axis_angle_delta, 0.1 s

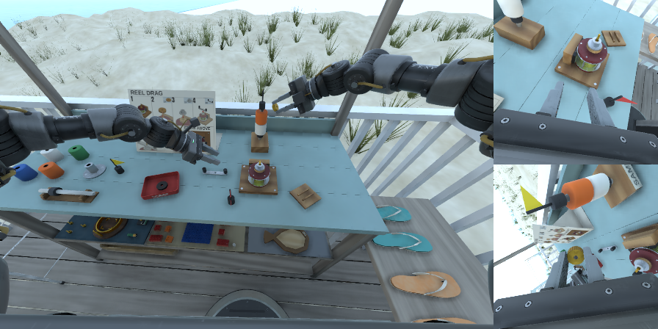R 724 -106 282, 32 75 -58, -35 -47 -81, 26. L 583 125 145, 17 -73 -66, -98 -21 -2, 40. Base. Camera 130 2 575, 70 1 -72, 2 -100 0

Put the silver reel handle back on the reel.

right position: 0.0 -0.1 0.0; rotation: 0.81 0.51 0.29 0.1; gripper: 1.4
left position: 2.2 2.5 -3.9; rotation: 0.24 0.06 -0.97 8.3
base: 0.0 0.0 0.0
